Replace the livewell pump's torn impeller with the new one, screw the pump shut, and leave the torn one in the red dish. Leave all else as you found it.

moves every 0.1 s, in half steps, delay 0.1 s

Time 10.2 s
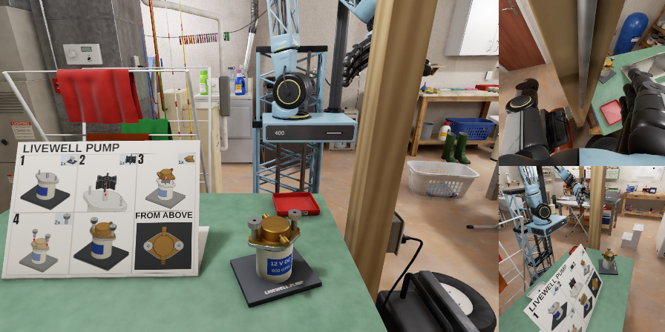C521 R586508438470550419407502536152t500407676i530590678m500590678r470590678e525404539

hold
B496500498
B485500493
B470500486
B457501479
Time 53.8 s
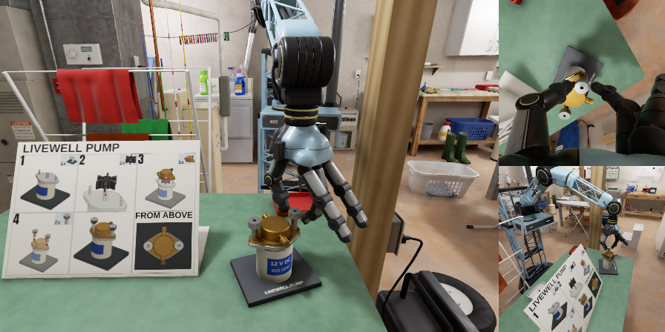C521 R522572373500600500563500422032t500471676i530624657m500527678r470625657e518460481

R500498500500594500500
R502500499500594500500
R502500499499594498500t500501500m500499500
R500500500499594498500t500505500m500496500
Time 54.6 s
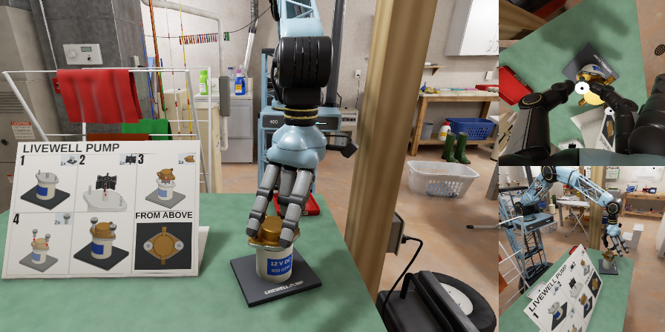C521 R522572373500600500449500414025t500475676i530624657m500523678r470625657e531458480

R500500500500430500500t500506498i500494505m500490497r500495504
R500500500500408500500t500509497i500493506m500487496r500491508
R500500500500404500500i500492506
R500500500500404500500t500509497i500492506m500488496r500492506
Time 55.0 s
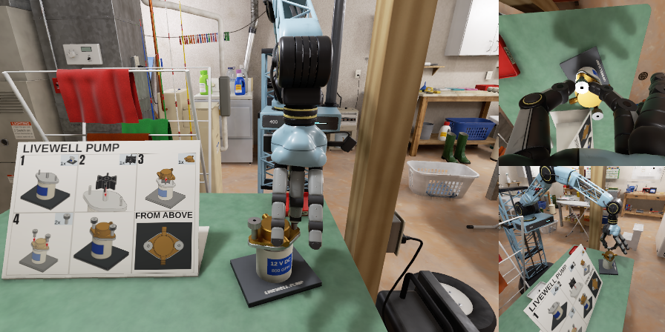C521 R522572373500600500495500400021t500477675i530618662m500521678r470619662e527458480

R498500501500406500500i500492506r500492506
R500500500500406500500i500492505r500492506
R500500500500406500500i500492505r500492505
R500500500500404500500i500492505r500496502e463510503
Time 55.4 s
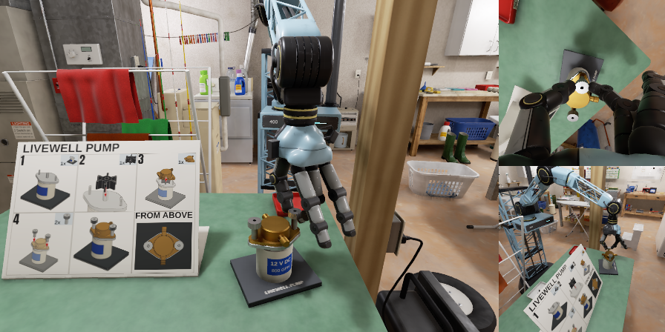C521 R522572373500600500565500424021t500477675i530607670m500521678r470608670e519460481

R500500500500404500500i500492505
R498500501500406500500i500492504r500496502
R500500500500406500500i500495502r500494503
R500500500498406501500i500497501r500493504
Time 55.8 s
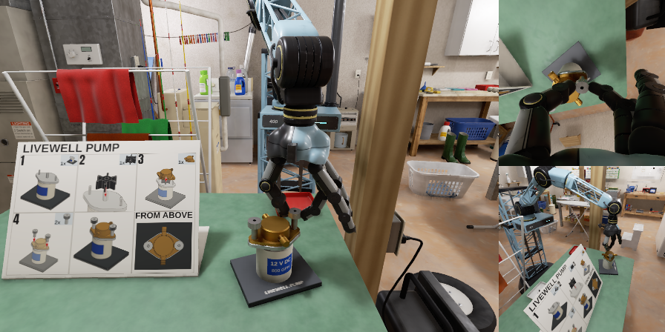C521 R522572373500600500597500474021t500477675i530598675m500521678r470604672e514462481

R498500501498406501500i500497501r500495503
R499500503500406500500t500508498r500496502
R498500501501404502500
R498500501501404502500
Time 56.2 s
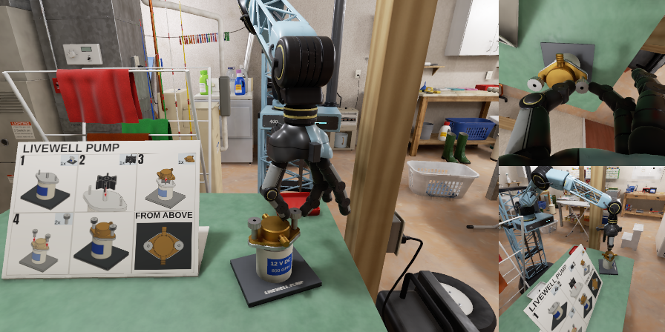C521 R522572373500600500588500548021t500477676i530595676m500521678r470597676e507465482

R500500500500406500500
R498502501500406500500r500498500e467522502
R498502501500410500500t500506498m500491497r500499500
R498500501500438500500t500502499m500497499
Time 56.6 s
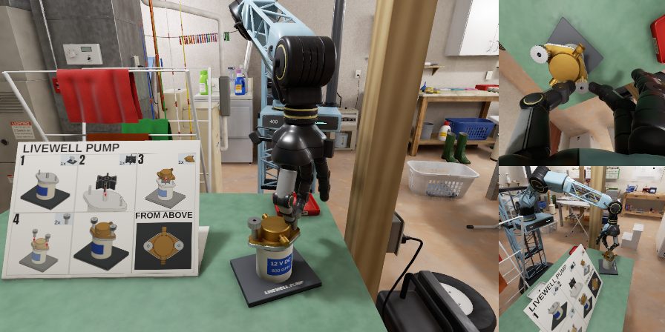C521 R522572373500600500546500589021t500477676i530595676m500521677r470595676e502467482

R498500501500468500500t500499500m500501500r500502500
hold
Rt500499500m500501500
R500502500500500500500t500499500
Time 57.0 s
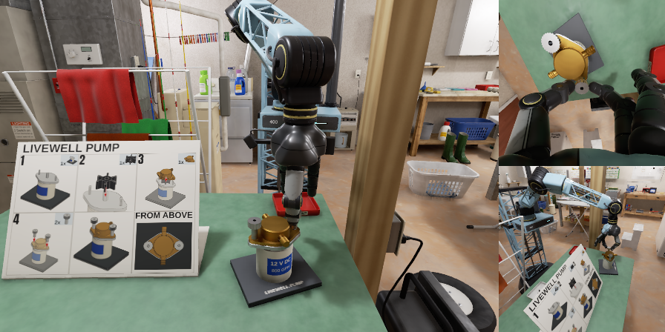C521 R521572373500600500525500597024t500475676i530595676m500523678r470597676e500469482

Rt500497500m500503500
Rt500496500m500503500
Ri500504498r500503498
Ri500515492r500513492
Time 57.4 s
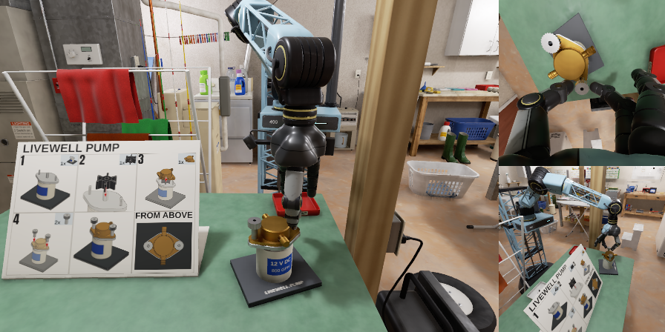C521 R521572373500600500525500597030t500472676i530596676m500526678r470598676e500470482

R501498502500520500500i500520488r500520487
R501498502500556500500i500519488r500519487
R500498500500584500500i500515489r500514489
R502498499500594500500r500509493
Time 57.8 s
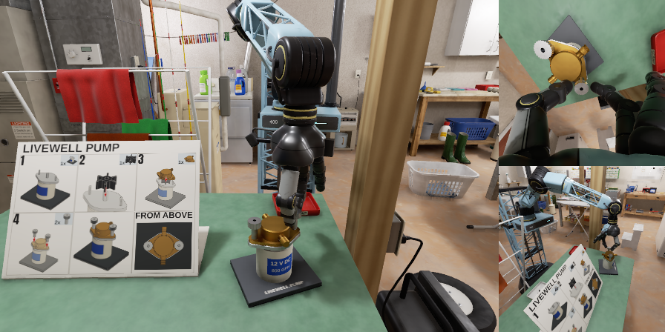C521 R521572373500600500556500583032t500471676i530618662m500526678r470619662e502467482

R502500499500596500500i500506495
R500500500500596500500
R500498500500594500500r500501499
R498498501500594500500i500501499
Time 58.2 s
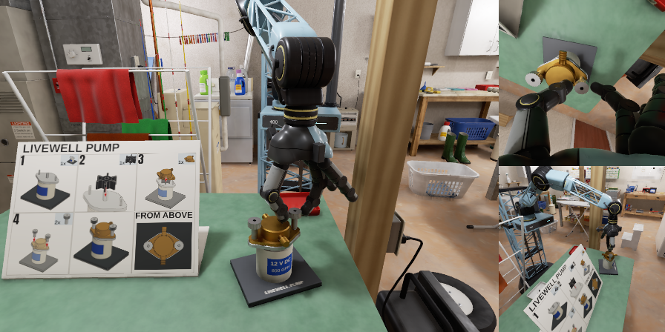C521 R522572373500600500596500529032t500471676i530624658m500526678r470624657e509464482

R500500500500594500500e522488499
R500500500500594500500
R500498500500594500500
R500498500500596500500
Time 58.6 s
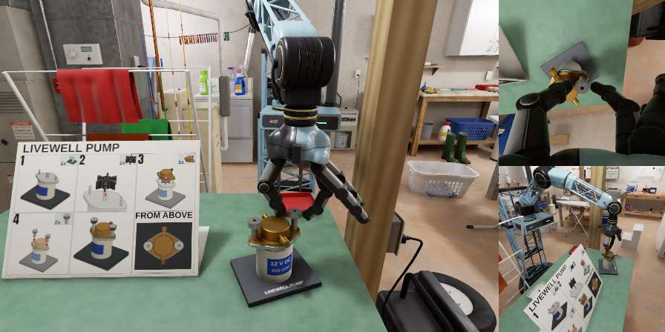C521 R521572373500600500593500463032t500471676i530624657m500526678r470625657e514462481

R503498501500594500500
R500500500500594500500
R500500500500594500500
R500500500500594500500
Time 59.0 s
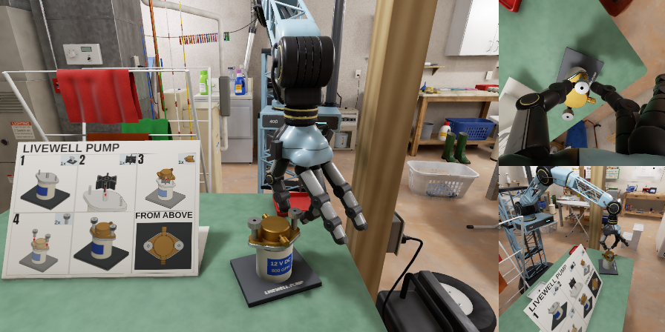C521 R522572373500600500548500413032t500471676i530624657m500526678r470625657e521460481

R500500500500594500500
R500498500500594500500
R500498500500594500500t500504500m500497500
R500500500500594500500t500505500m500495500
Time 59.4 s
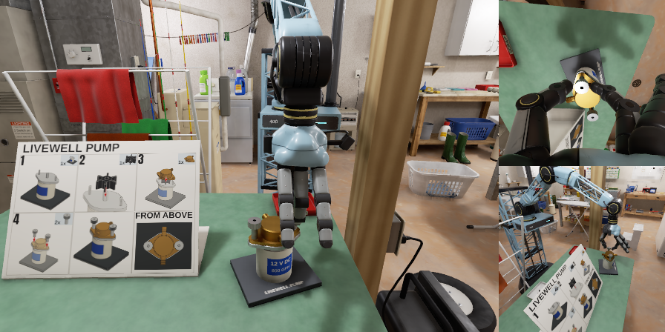C521 R522572373500600500491500400032t500471676i530624657m500526678r470625657e525459480

R501500502500578500500t500505500
R500500500500546500500t500501500m500499500
R500500500500498500500t500504499i500498502m500495499r500497502
R498500501500450500500t500507497i500494505m500490496r500493506
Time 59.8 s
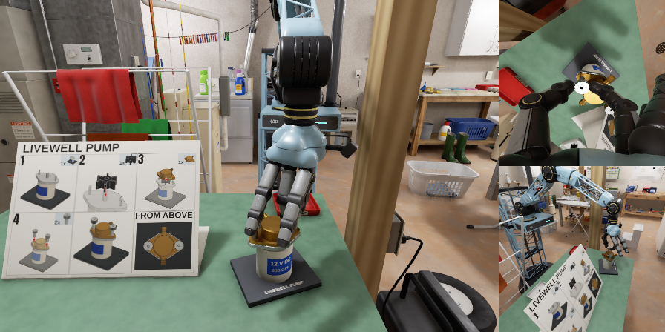C521 R522572373500600500448500414025t500475676i530624657m500523678r470625657e531458480

R498500501500416500500t500509497i500493506m500487495r500493506
R498500501498404501500i500492506r500492506
R498500501498404501500i500492506m500488496r500492506e462504505
R500498500500406500500i500492506r500492506
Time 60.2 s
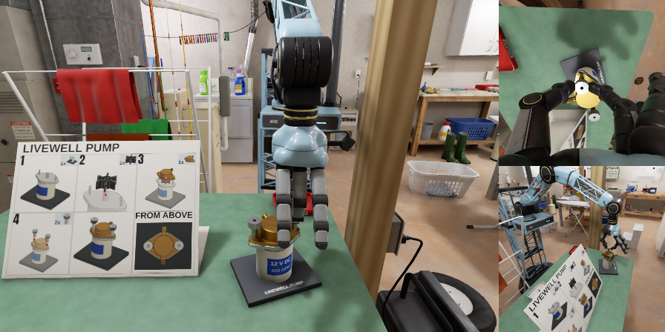C521 R522572373500600500503500400021t500477675i530616664m500521677r470616664e526459480

R498500501500406500500i500492505r500492505
R498500501500404500500i500492505r500492505
R500498500500404500500i500492505r500492505
R500500500500406500500i500492505r500492505
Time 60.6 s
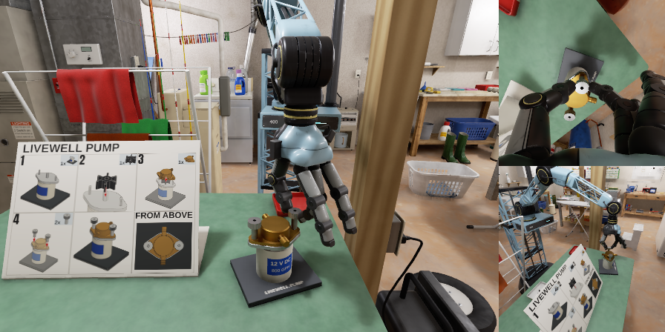C521 R522572373500600500566500425021t500477675i530606670m500521677r470606671e519460481

R500500500500406500500i500492504r500492504
R498500501500406500500i500493503r500495502
R498500501500406500500
R498500501500406500500i500497502r500497501
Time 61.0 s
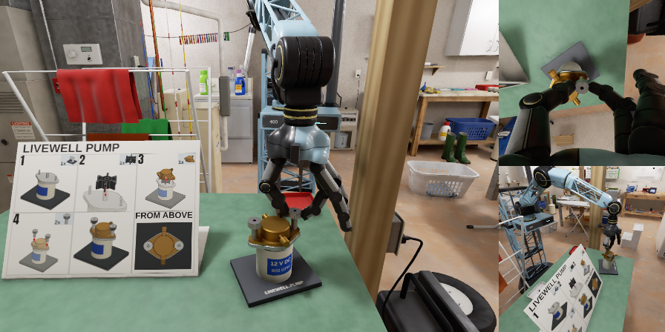C521 R522572373500600500600500491021t500477675i530597675m500521677r470597675e512462482

R498500501500406500500
R500500500500404500500
R498500501500404500500e467516502
R500500500500406500500
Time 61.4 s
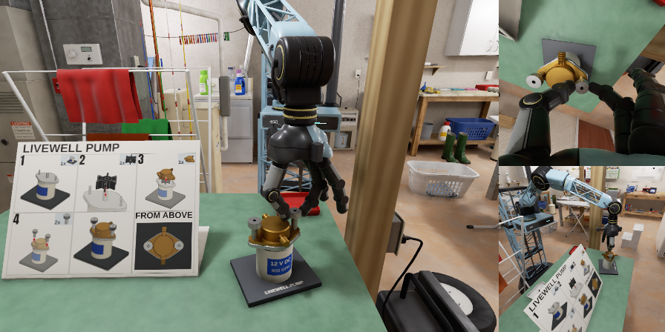C521 R522572373500600500583500556021t500477675i530595677m500521677r470595676e506465482

R498500501498406501500
R501500502498406501500
R500500500500422500500t500504499m500494498
R500502500500452500500t500500501m500499500
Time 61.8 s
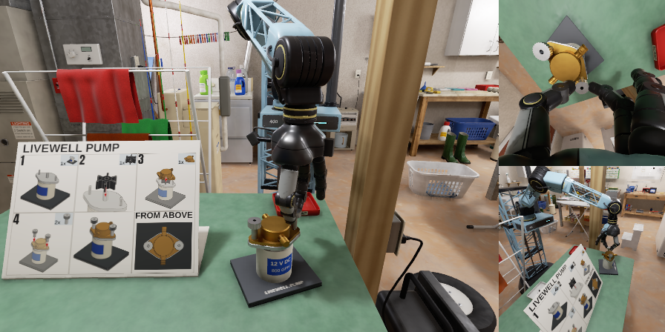C521 R521572373500600500534500594021t500477675i530595677m500521677r470595676e500468482

R500502500500480500500t500499500m500501500
hold
Rt500499499m500501500
Rm500501500
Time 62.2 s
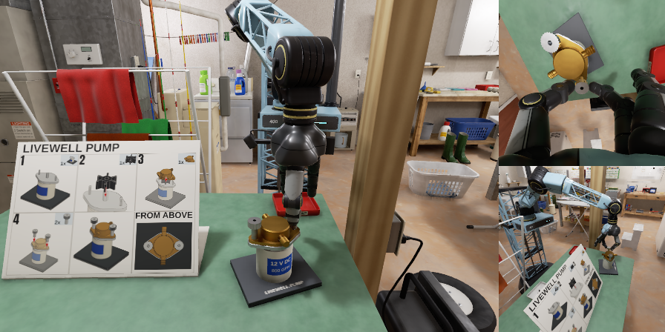C521 R521572373500600500525500597024t500475676i530595677m500523678r470595676e500469482

Rt500497500m500503500
R500498500500504500500t500496500
R500498500500534500500t500498500
R502498499500570500500t500499500i500511494r500511494e515492498
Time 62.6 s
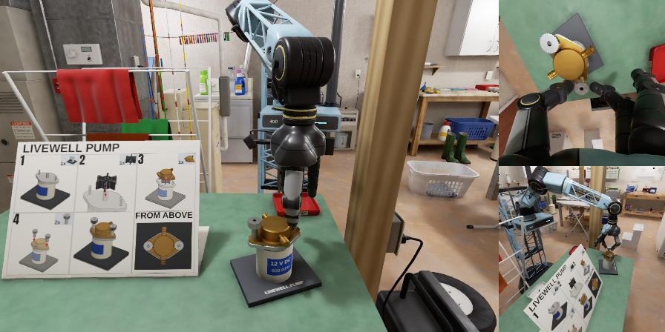C521 R521572373500600500533500594030t500472675i530595677m500525678r470595676e500468482

R502500499500590500500t500499500i500517491m500501500r500517491
R500500500500596500500i500522486r500517490
R500498500500596500500i500517487r500515490
R501498502500594500500i500510491r500513490
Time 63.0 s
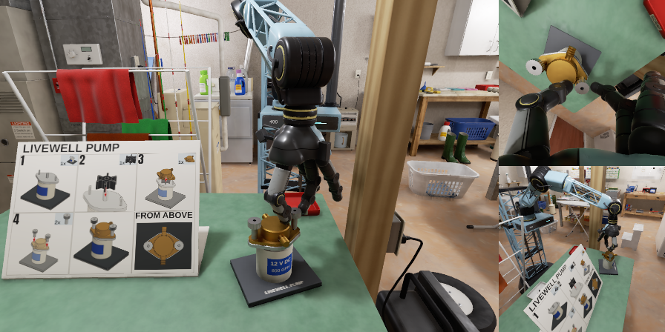C521 R521572373500600500580500560031t500472676i530614666m500526678r470612667e504466482

R500500500500594500500i500508493r500510492
R498500501500594500500i500508493r500506495
R500500500500594500500
R500498500500594500500i500507494r500502499
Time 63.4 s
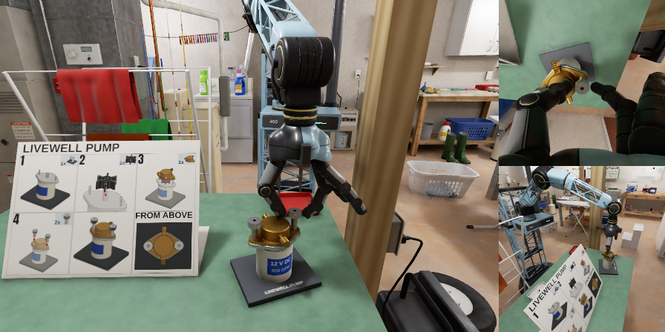C521 R521572373500600500600500497032t500471676i530619662m500526678r470623658e510463482

R502498499500594500500i500503497
R500498500500594500500i500505496
R500500500500596500500
R500500500500596500500
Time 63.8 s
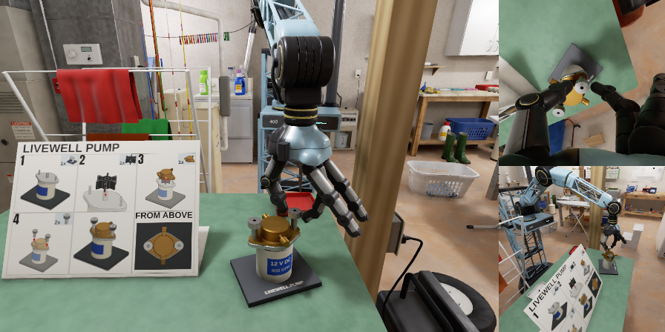C521 R522572373500600500570500429032t500471676i530624658m500526678r470625657e518460481

R500500500500594500500e524494498
R501498502499594498500
R500498500499594498500
R500498500500594500500t500501500m500499500
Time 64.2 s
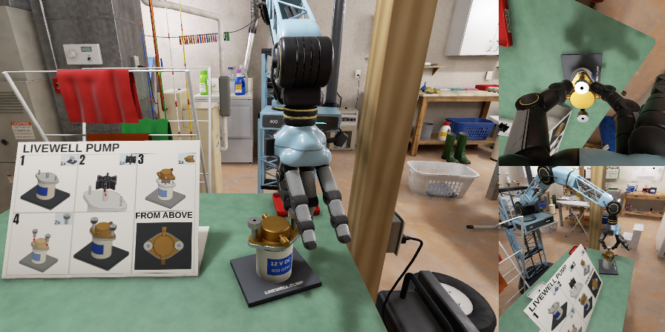C521 R521572373500600500518500402032t500471676i530625657m500526678r470625657e522459481

R502502499502594499500t500504500m500496500
R501502502500590500500
R499500503500564500500t500504500m500496500
R500498500500530500500t500499500m500499500
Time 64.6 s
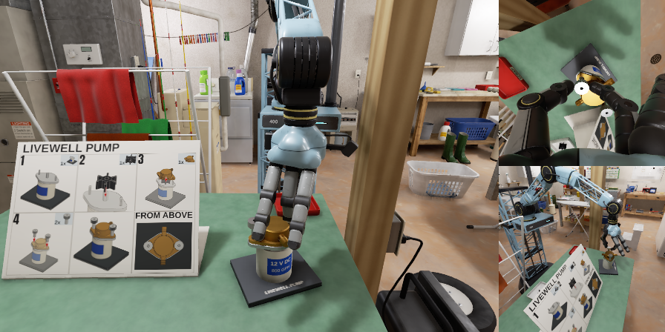C521 R522572373500600500451500413025t500475676i530625657m500523678r470625657e530458480

R500500500500482500500t500503499i500498502m500495498r500499501
R500500500500442500500t500506498i500494505m500490496r500495504
R498498501500420500500t500508498i500493506m500488496r500492507
R500498500500416500500i500492506r500493506
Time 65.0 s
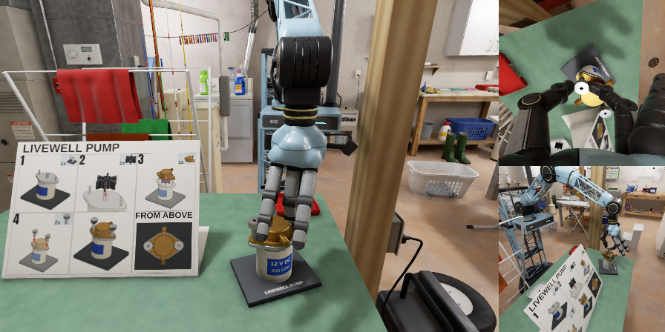C521 R522572373500600500472500404022t500475675i530621660m500521677r470622660e528458480

R498500501500416500500t500507498i500492506m500489497r500492506
R500498500500416500500t500507498i500492506r500491506
R498498501500416500500t500508498i500492505r500493505
R500498500500416500500i500492505r500492505
